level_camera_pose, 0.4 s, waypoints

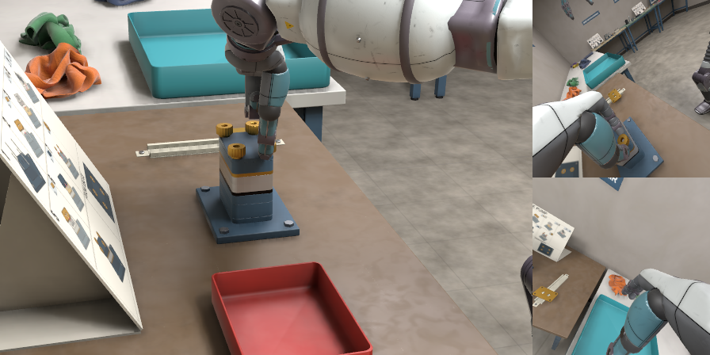R 58 140 1794, 0 100 0, -99 0 -13, 119, tips 21 -14 152, 30 130 154, 6 130 155. L 4 451 1155, 1 100 -2, 7 -2 -100, 8, tips 20 -37 153, 24 -76 154, 9 -54 84. Camera 585, 0 40 92, 100 -1 0
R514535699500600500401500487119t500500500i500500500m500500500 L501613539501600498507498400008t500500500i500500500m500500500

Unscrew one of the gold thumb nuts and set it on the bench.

L501613538500600500568500427000t504483495i502514496m500500496
